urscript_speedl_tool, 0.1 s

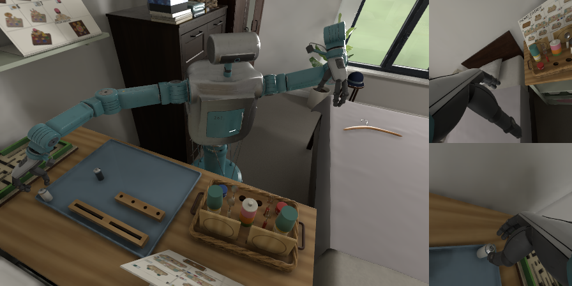R -647 675 493, 0 100 0, -89 0 -45, 44, tips 15 18 124, 21 77 125, 4 77 125. L 459 385 740, 0 100 0, -23 0 97, 96, tips 15 12 123, 21 -106 124, 4 -106 125. Base. Camera 778, 3 66 75, 100 -4 0

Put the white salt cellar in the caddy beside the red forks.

speedl(in_tool([0.001, 0.002, 0.071, 0.00, 0.00, 0.00]), a=5) # right
rq_move(137) # right
set_thumb([0.000, 0.000, 0.000]) # right
set_index([0.000, 0.000, 0.000]) # right
set_middle([0.000, 0.000, 0.000]) # right
speedl(in_tool([0.000, 0.000, 0.000, 0.00, 0.00, 0.00]), a=5) # left
rq_move(0) # left
set_thumb([0.000, 0.000, 0.000]) # left
set_index([0.000, 0.000, 0.000]) # left
set_middle([0.000, 0.000, 0.000]) # left
set_base([0.000, 0.000, 0.00])
